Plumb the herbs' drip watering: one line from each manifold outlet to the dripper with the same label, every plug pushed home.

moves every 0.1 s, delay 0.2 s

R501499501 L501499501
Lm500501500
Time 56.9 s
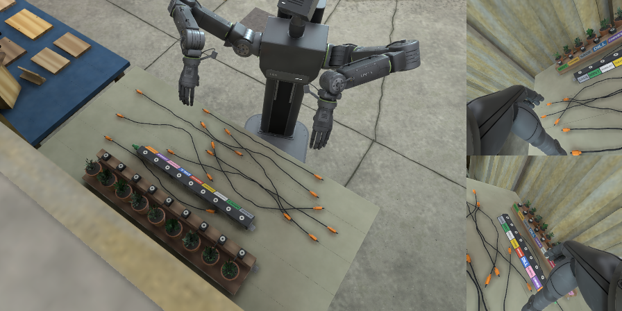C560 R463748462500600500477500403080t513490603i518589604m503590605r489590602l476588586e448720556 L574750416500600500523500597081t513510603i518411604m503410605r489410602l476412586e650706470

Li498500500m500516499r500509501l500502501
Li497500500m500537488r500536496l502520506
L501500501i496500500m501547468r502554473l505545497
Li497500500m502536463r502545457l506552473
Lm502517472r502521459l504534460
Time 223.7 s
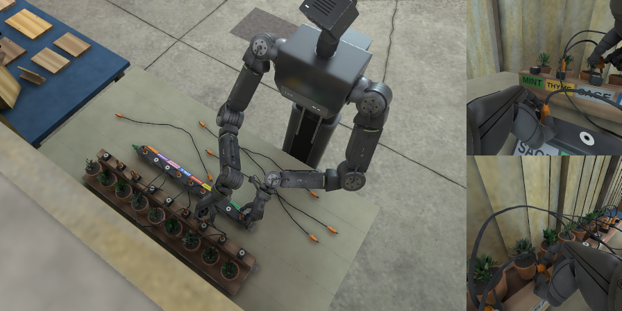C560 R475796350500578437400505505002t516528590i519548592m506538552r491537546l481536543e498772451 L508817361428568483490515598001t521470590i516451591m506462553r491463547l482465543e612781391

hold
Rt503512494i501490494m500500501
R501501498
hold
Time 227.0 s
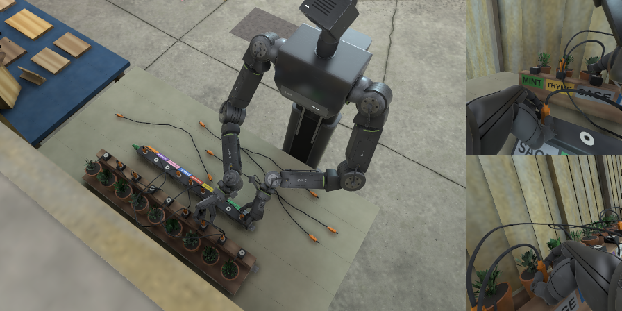C560 R472798348487545412403475502001t521528590i517548591m506538553r492536547l481536543e500778460 L508817361428568483490515598001t521470590i516451591m506462553r491463547l482465543e612781391

R500505499t499514493i501486491
Rt499516492i502485490
Rt500518490i504483488
Rt500520488i504481486
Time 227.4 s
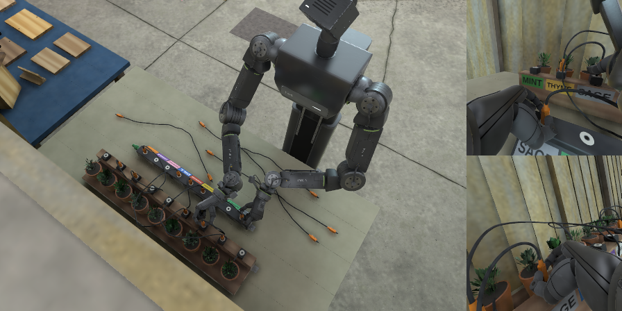C560 R472799348487545412403475502001t522529590i516548591m506538553r492536547l481536543e500778460 L508817361428568483490515598001t521470590i516451591m506462553r491463547l482465543e612781391

Rt500521487i505480485
hold
hold
R503502499506500499500
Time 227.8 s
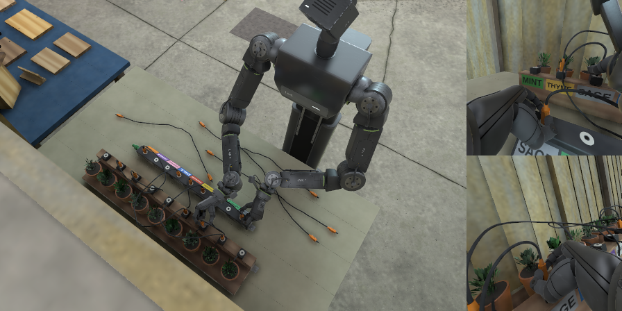C560 R472799348487545412403475502000t523531589i515548591m506538553r492536547l481536543e500778460 L508817361429568483490515598001t521470589i516451591m506462553r491463547l482465543e612781391

R504503499511500499500
R505505499514500500500
R505507499513500502500
R504509499510500504500t498518489i506479484
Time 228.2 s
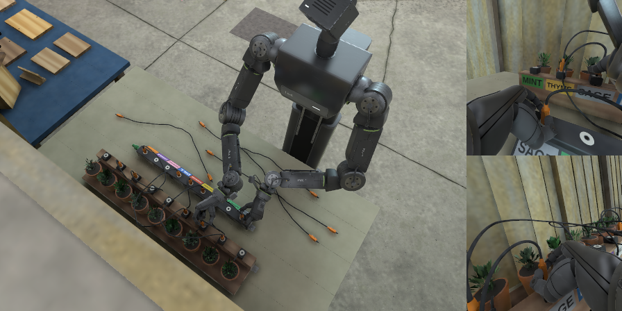C560 R472800348487553416403475500000t524532589i515549592m506538553r492536547l481536543e500777459 L508817361429568483490515598001t521470589i516451591m506462553r491463547l482465543e612781391

R504511499508500504500e499497495
R504513499506500504500
R503514500506500504500t494517488i505477484
R503514500506500503500
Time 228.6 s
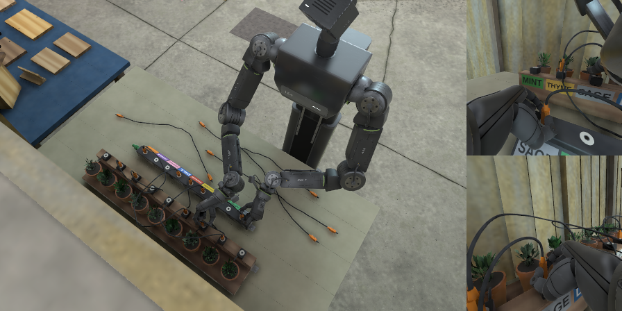C560 R472801348484560422404471497000t525534588i515550592m506538553r492536547l481536543e499776457 L508817361428568483490515598001t521470589i516451591m506462553r491463547l482465543e612781391

R503514500505500502500
R502514499504501501500
hold
hold
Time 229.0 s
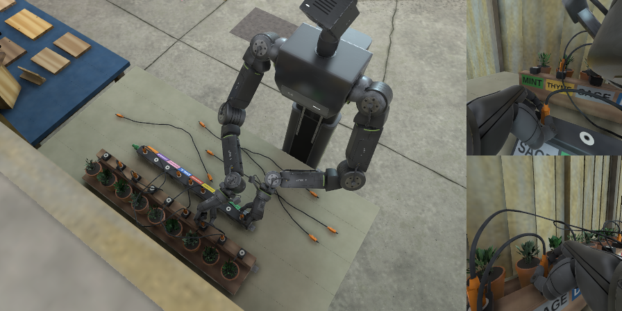C560 R473802348481563424406467496000t525536587i515551592m506538553r492536547l481536543e499776456 L508817361428568483490515598001t521470590i516451591m506462553r491463547l482465543e612781391

hold
R500507500 L501506500
R500505500t495511493i504480488 L501504500501500499500t499484490i503517489
R500502500t498504498i501492497 L500501500t499494497i501507497e500499497
R500501500t501500500i500500501 L500499501t500501500i500500501e500498496
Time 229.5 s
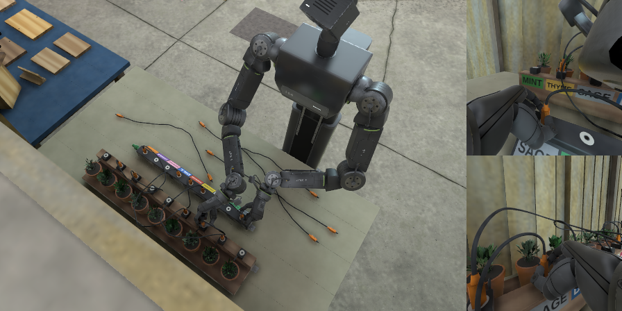C560 R473802348481563425406467496000t525536587i515551592m506538553r492536547l481536543e499776456 L508817361428568483490515598001t521470590i516451591m506462553r491463547l482465543e612781391

Rt500499500i500501500 Lt500501500i500499500
R500500500t500499500i500501500 L500499501t500502500i500498500
Rt499498500i500502499 L501499501t500502500i500498500
R501498502t498494502i500505499m500500501r500499501l500499501 L502498501t499505501i499494500m500500501r500501501l500501501
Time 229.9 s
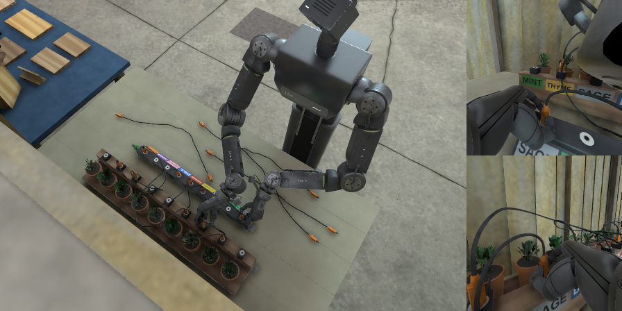C560 R473803348481564426406467496000t526534587i515553593m506538553r492536547l481536543e499776457 L508817361429568483490514599004t520472590i516450592m506462553r491463547l482465543e612781390

R501494504t494487504i499507499m500499505r500499504l501498504 L504493502t496508501i498492500m500501504r500500503l500500502
R502487507t490486504i499505499m500498506r500499503l500499503 L506487502t495506501m500502506r500501504l500501503
R503477508t492491503i500502500m500499506r500499506l501499504 L508476503i499497500m500501506r500502506l501501505
R503467510t494497500m500500505r500499504l500500502 L508467503t497501500m500500505
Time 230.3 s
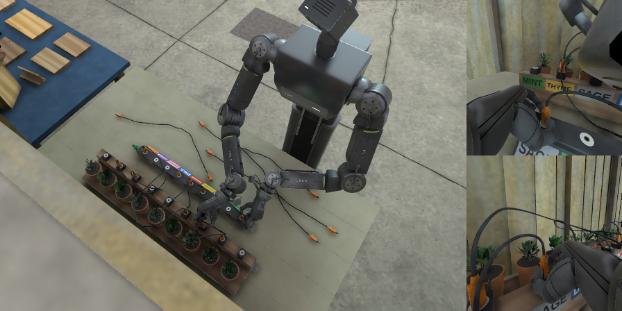C560 R473802349481564426406467496010t522525590i514558592m506537556r492535549l482534545e499776458 L509816362429568483490514599013t518478591i515443591m506463555r491464549l482465544e613780389

R501457513500499501500i500499500r500499504e486496509 L507455502r500500502l500500502e506493488
R498451518502499501500r500500502l500500501e481494511 L507446501499501498500m500500502r500500502l500500501e503495490
R494456528507497503500l500500501e474492519 L513444500498502492500l500500501e503498497
R490465539513495506500r500500501 L521447499497504486500e504504507
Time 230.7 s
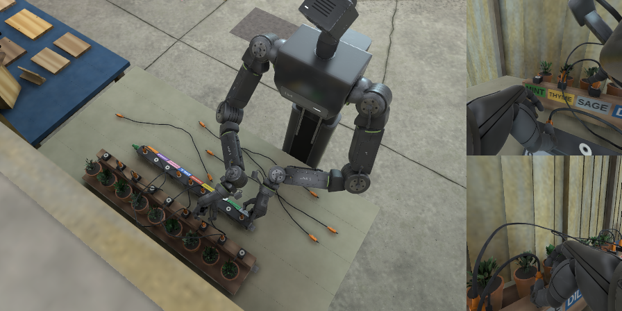C560 R473790352481564426406467496015t515520590i514559592m506536562r492534554l482534548e495776461 L512804362429568483490514599015t515480591i514441591m506463561r491465554l482466548e616779386

R488477547518493508500l500500501 L530457498497506482500e505513525
R487485550520492508500 L538467497496506480500e501524554
R488492549520492508500l501499501 L544480496496506479500e495528576
R488496547520492508500 L547489494496505479500l500501501e487524585
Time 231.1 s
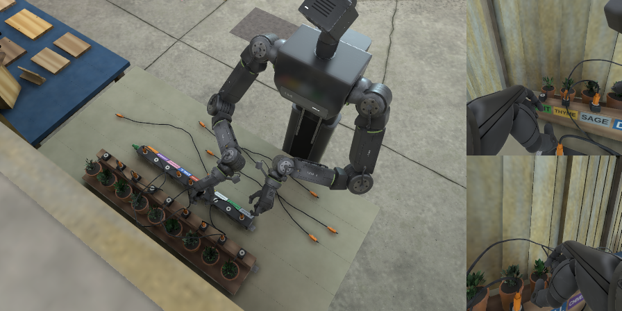C560 R470779365481573435408463485015t514520590i514559591m506537562r492534555l481534549e484772472 L519787362440578485498518598015t514480591i514441591m506464562r491466555l482466549e617782393

R490499546520492508500 L548496493496505479500e482515581
R491502544520492508500e481484533 L547500493496505479500e478508572
R494504543520492508500e499500532 L546503494495505479500e478502560
R496506541520492508500e523521530 L545505495496505479500e480498549
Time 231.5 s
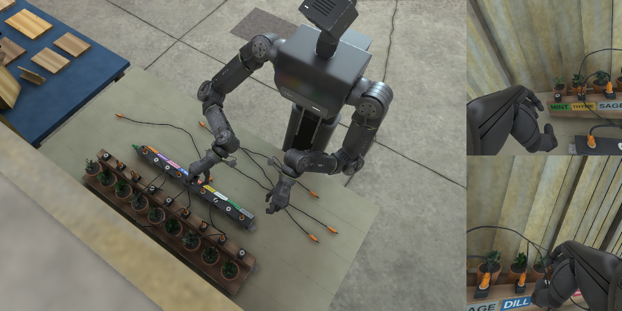C560 R466778381479585451414460468015t514520590i514559591m506537562r492534556l482533550e476766484 L535782360459590485510521597015t514480591i514441591m506464562r491466555l482467550e613789420

R498508541520492509500e543535526 L544507495496505479500e484496539
R499510541520493509500e552537523 L544508495496505478500e490496529
R500514541520493509500e552532521 L542511495496506478500e498497521
R502516540520493509500e547525520 L541513495496506479500e507499513
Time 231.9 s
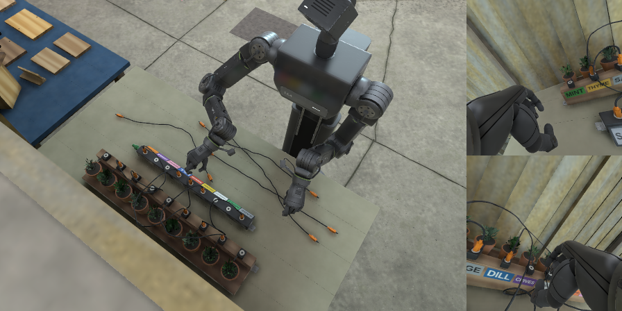C560 R464780396475592469422462450015t514520590i514559591m506537562r492534556l482533550e486775494 L550784358480596483522522595015t514480591i514441591m506464562r491466555l482467550e608788434

R504519539520493509500e540518520 L540515495496506479500e517500507
R506520538520493509500e531511522 L540516496496506479500e526502501
R508522537520493509500e523504525 L540518496497506479500e536501495
R510524535520493508500e521501526 L540520496497506479500e542500493
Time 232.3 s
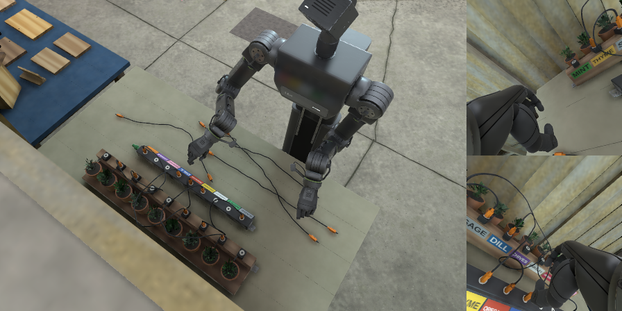C560 R465785410467594488431468435015t514520590i514559591m506537562r492534556l482533550e500781501 L564788356503598479534519592015t514480591i514441591m506464562r491466555l482467550e612788438

R511526535520493508500e526501525 L539523496497505480500e543497496
R512528534520493508500e533503524 L539525496496505480500e541495500
R513531535520493508500e538503524 L539527496496506480500
R513534535520493508500e542501524 L539530496496506479500
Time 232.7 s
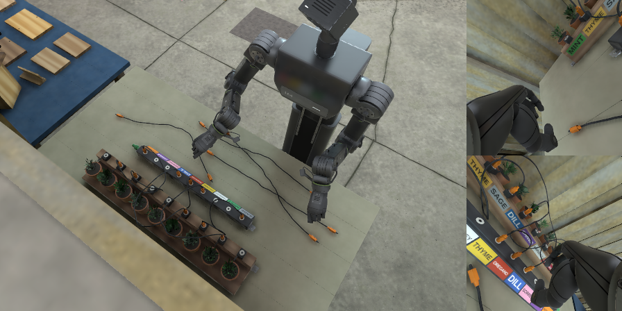C560 R467794423458591507440478423015t514520590i514559591m506537562r492534556l482533550e509782510 L578795354524593474544513589015t514480591i514441591m506464562r491466555l482467550e626787436

R513538535520493508500e547500522 L539534496496506479500
R512541533519493508500e544497520 L538538496497506480500
R510541528515494507500e532495518 L532539497498505484500e532490500
R508538521511496505500 L524537498498503489500e524492499
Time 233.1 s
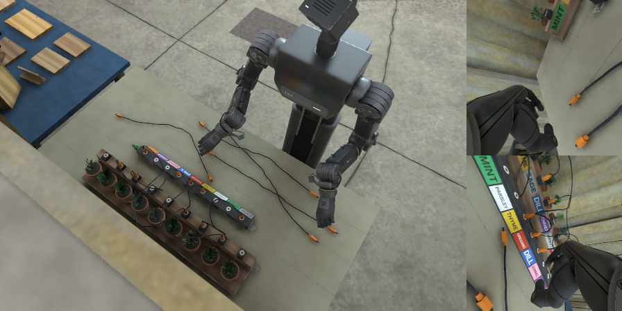C560 R471805435449583523448492415015t514520590i514559591m506537562r492534556l482533550e524782518 L592806352544584467552506585015t514480591i514441591m506464562r491466555l482467550e639784437

R505532513 L515531499
R502524507 L508524499
R501514503 L503514500
hold
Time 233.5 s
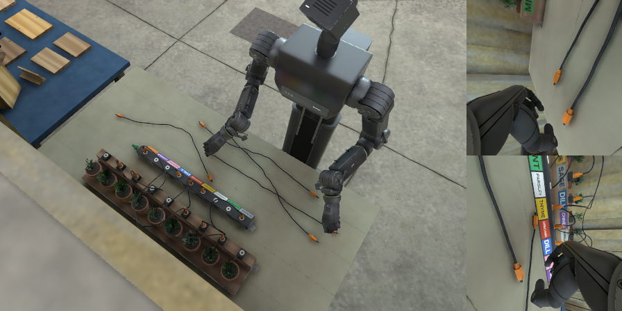C560 R473818442443576531453500412015t514520590i514559591m506537562r492534556l482533550e529780522 L601818351553577464556501583015t514480591i514441591m506464562r491466555l482467550e645782437

hold
hold
R500500501
hold
L500500500
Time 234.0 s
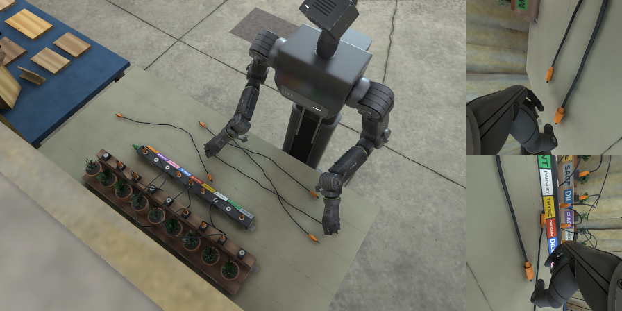C560 R473820443443576531453500412015t514520590i514559591m506537562r492534556l482533550e529780522 L601820351553577464556501583015t514480591i514441591m506464562r491466555l482467550e645782437

R500500500
hold
L500500500
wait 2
R500504500500498500500 L500504500500501500500
R500508501500497500500 L501508500500502500500
R500513501500496500500 L501513501501503499500
R499515501500496500500 L501515501501504499500
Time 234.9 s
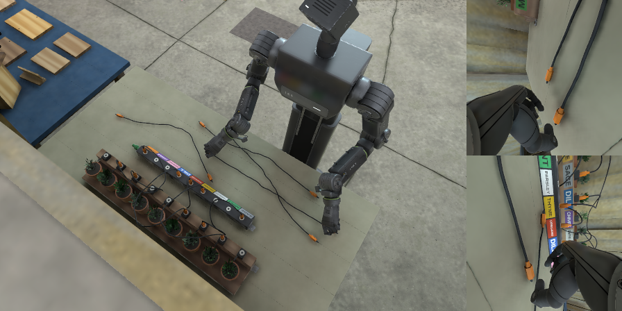C560 R473821443443576530454500411015t514520590i514559591m506537562r492534556l482533550e529780522 L601821351553577463556500583015t514480591i514441591m506464562r491466555l482467550e645782437

R499515501500496500500 L501515501
R499514501 L501513500
R500511501 L501510500
R500507500 L500507500
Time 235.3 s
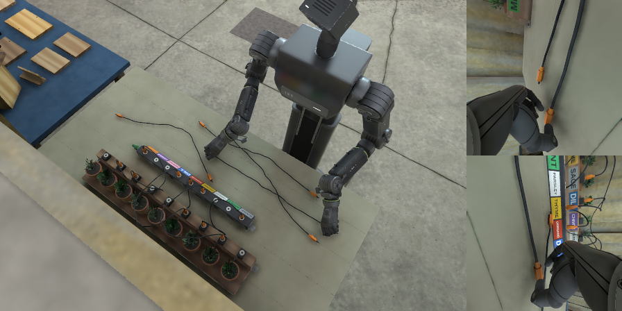C560 R473826443441576527458500409015t514520590i514559591m506537562r492534556l482533550e528780523 L601826351552576462559499581015t514480591i514441591m506464562r491466555l482467550e646782437

R501504500
hold
hold
Rt500502500i500497500 Lt500497500i500502500
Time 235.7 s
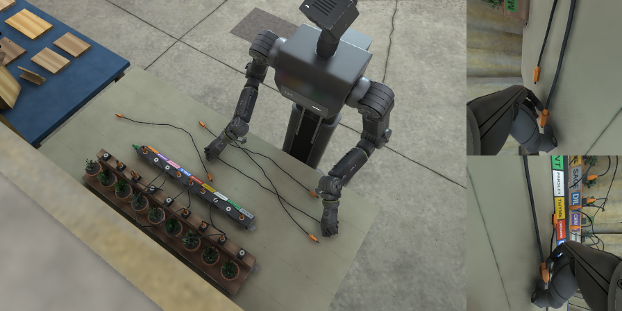C560 R473828443441576527458500409015t514520590i514559591m506537562r492534556l482533550e528780523 L601828351552576462559500581015t514480590i514441591m506464562r491466555l482467550e646782437

R500502500t501504500i501495500 L500502500500500500500t501495500i501505500
hold
Rt501504500
Ri501495501 Li501504500
Li501504500
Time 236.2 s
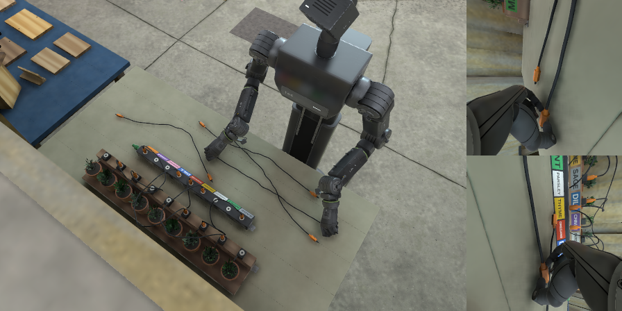C560 R473828443441576527458499409009t514524590i514556591m506537562r492534556l482533550e528780523 L601828351552576462559500581009t514476590i514444591m506464562r491466555l482467550e646782437

Rt501502501i501495501 Lt501498501i501504501
Ri500495500 Li500504501
Rt500502500i501495500 Lt500497500i500504500
Rt500502500i501495500 L501503501i500505500
Rt500498500i500499500 Lt501497500i501505500
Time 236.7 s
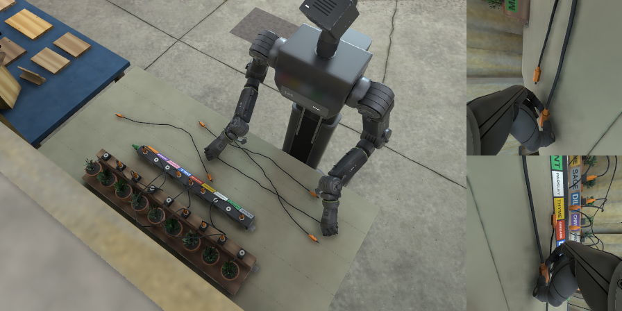C560 R473828443441576527458499409005t514526590i515552592m506537562r492534556l482533550e528780523 L601828351552576462559500581006t514474591i515447592m506464562r491466555l482467550e646782437

Rt501503498i501494497r500500499 Lt501500499i500502499
Rt501508496i502490495m500500497r500500497l500500498 Lt501495497i501506497m500500499r500500498l501499498
Rt502512494i503487493 Lt502490494i502511494m500500497
Ri502489495l501500498 Lt502489494i502512494r500500498
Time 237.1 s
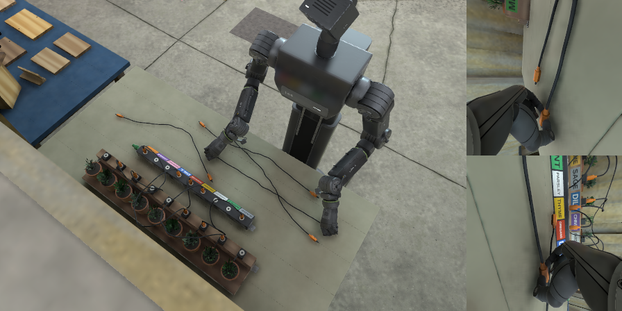C560 R473828443441576527458500409004t514527589i515550590m506537561r492534555l482533549e528780523 L601828351552576462559500581004t514473590i515448591m506464562r491466555l482467550e646782437

Rt502512495m500500497r500500498l501500498 Lt502489495i502512495m500500497r500500498l501500498
Rr500500498 Lm500500497r500500498
R500498499t502512494m500500497r500500498l500500498 L499497501r500500498l500500498
R501491498 L497491501t502489495m500500497r500500498l500500498
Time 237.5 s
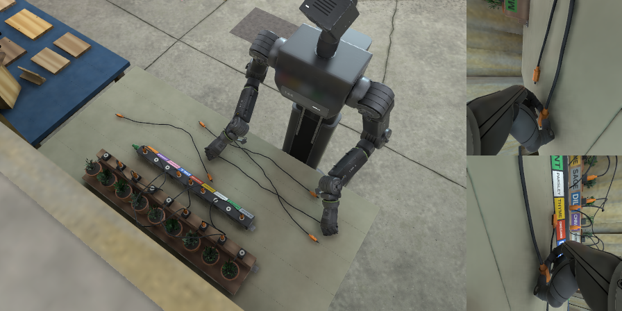C560 R473828443441577527458500409002t514528589i515549590m506537557r492533552l483533547e528780523 L601828351552577462559500581002t514472589i515450590m506463558r492466552l483467547e646782437

R501481494500501500500m500500497r500500498l500500498 L493481500500500501500
R502472491498501499500t501508496i501493497r500500498 L489472499500499503500t500492497i501507497m500500498r500500498l500500498
R500467488493504495500t500504498i500497499m500500498r500500498l500501498 L486466497501497508500t500496498i501504498m500500498r500500498
R498465485488507492500m500501498r500501498 L484465495502494514500m500499498l500499498
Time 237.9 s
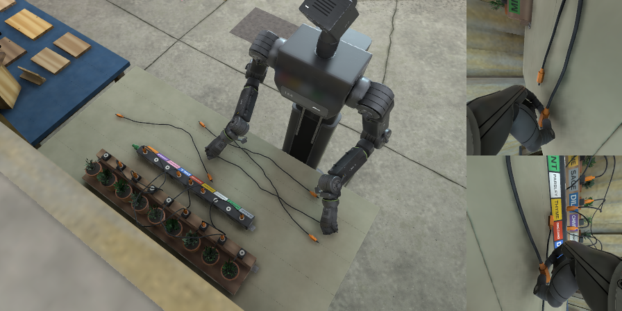C560 R473823441442577527457500410002t515528590i515549590m506537554r492533550l482533545e528780522 L599823351551577462559500581002t515472590i515451591m506463555r492466550l482467545e645782437

R495466484484509490500 L482466493503492518500r500499498e488506492
R495468483482510489500t501506498i501495499l500501499 L481468492503492520500t500494497i501505498e491505486
R494471483482510489500 L482471491503492521500e495504482
R494473483482510489500 L482473491503492521500e492504484
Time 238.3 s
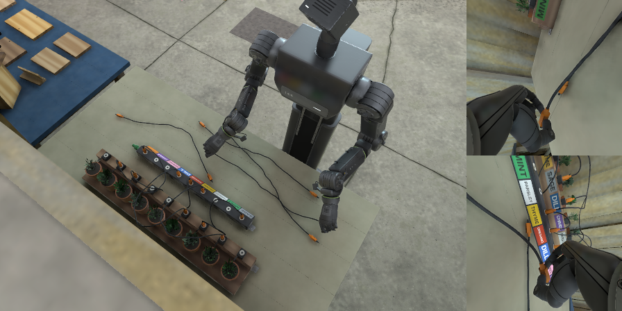C560 R473812436453586518449490415003t515527590i515549591m506538552r492534548l482534543e527782519 L593811349539586468552508585003t515473590i516451591m506463553r492465548l482466543e642784434

R493474483482509489500t501507497r499501499 L483475491503492521500e488505487
R493475483482509489500 L482476491503492521500e488505486
R493476483482509489500 L483476491503492520500e491504483
R493477483482510489500e498506480 L483477490503491520500e490503483
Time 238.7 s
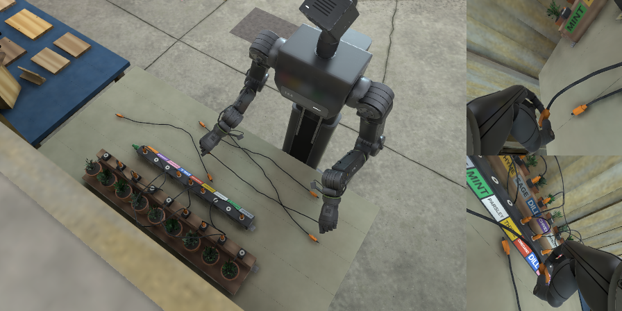C560 R471803429466594504438481424003t515528590i516549592m506538552r491535547l482535543e527784513 L586803346519595474540516590003t514472590i516451591m506462553r492465548l482466543e638786429

R492477484482510489500e492504484 L483478490503491521500e491502484
R492478483482510489500e487503486 L482479490503492521500e492502484
R492478484482510489500e488503485 L482478490503492521500e490502485
R492479483482510489500e488503485 L482478490503492521500e490502485
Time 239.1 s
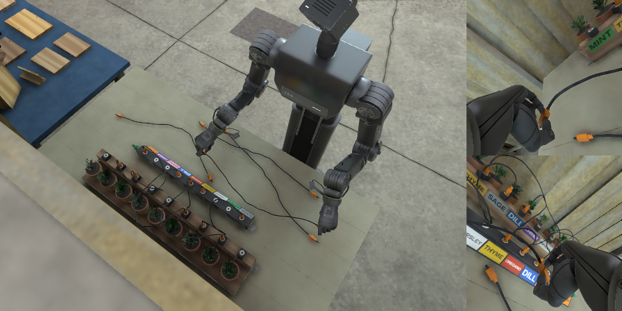C560 R469795423478597487427475437003t515528590i516549592m506538552r491535547l482535543e525786507 L579795343498598479526521594003t514472590i516451591m506462553r492465548l482466543e635787424

R492478482482510489500e486502485 L481478490503492521500e489501485
R491478481482509489500e483501486 L480479490503492521500e487502486
R491478480482509489500e483500485 L479479489503492521500e486501486
R491478480482509489500e488501482 L479479489503492520500e487500484
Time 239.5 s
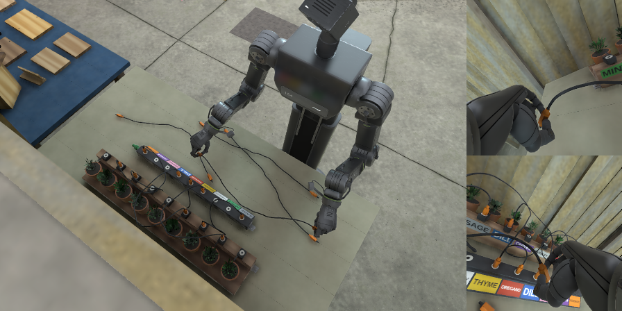C560 R466788416488594469416474452003t515528590i516549592m506538552r491535547l482535543e520787501 L572788339476595481512522597003t514472590i516451591m506462553r492465548l482466543e632787418

R492479481484509490500e488501483 L480479489502492518500e492499481
R493481483486507492500e487500486 L483482490502493516500e495498481
R495485487489506494500e489499488 L486486493501495512500t501493498i501506498r500499499l500499500e495499486
R496489490492504496500e494500490 L490489495501497509500
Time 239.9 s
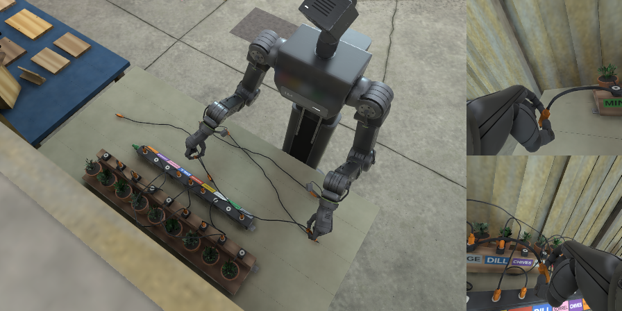C560 R463781408495587452409476466003t515528590i516549592m506538552r491535547l482535543e516787496 L564781335458589481498520598003t514472590i516451591m506462553r492465548l482466543e628787412

R498493495e498500492 L494493497t501494498i500505498
R499496498498501499500 L498496499
L500499500500500501500
L501499501
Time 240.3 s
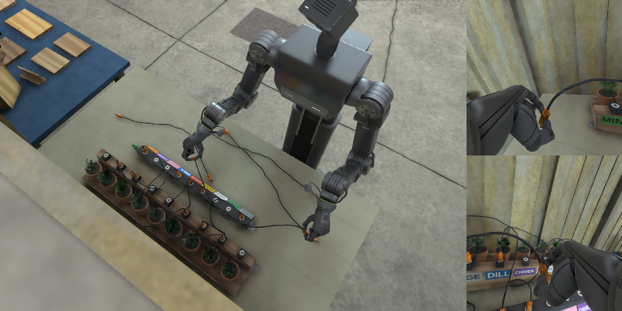C560 R462778405497584446407478471003t515528590i516549592m506538552r491535547l482535543e514787493 L561778334451585481494518598003t515472591i515451591m506462553r492464547l482465543e626787410

hold
hold
hold
hold
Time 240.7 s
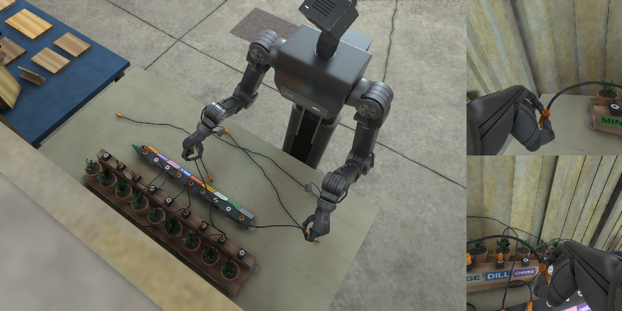C560 R462778405497584446407478471003t515528590i516549592m506538552r491535547l482535543e514787493 L561778334451585481494518598003t515472591i515451591m506462553r492464547l482465543e626787410

R501499502
L501500501
hold
hold
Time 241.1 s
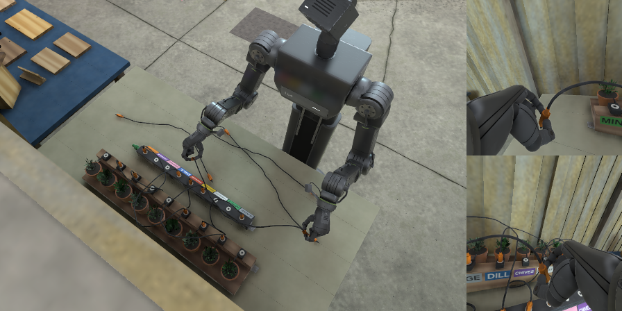C560 R462778405497584446407478471003t515528590i516549592m506538552r491535547l482535543e514787493 L561778334451585481494518598003t515472591i515451591m506462553r492464547l482465543e626787410

hold
L501499501e509497494
Le525491481
Le539483469
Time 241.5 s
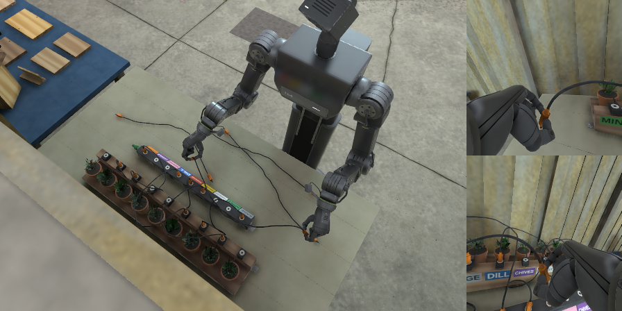C560 R462778405497584446407478471003t515528590i516549592m506538552r491535547l482535543e514787493 L561778334451585481494518598003t515472591i515451591m506462553r492464547l482465543e627787410

Le545476461
Lt500492496i501507497e544471459
Lt501491495i502508496e540467458
L500499501t501489494i502509495e535463458
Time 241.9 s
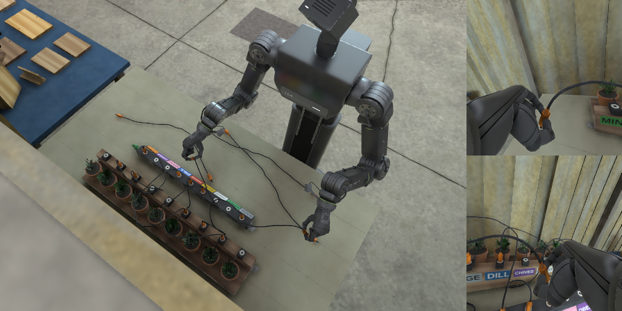C560 R462778405497584446407478471003t515528590i516549592m506538552r491535547l482535543e514787493 L561778334451585481494519598003t515472591i515451591m506462553r492464547l482465543e641780399

Lt501488494i502510495e528464463
L501499501t501487494i501511494
Lt501489494
Lt501493497i502507497
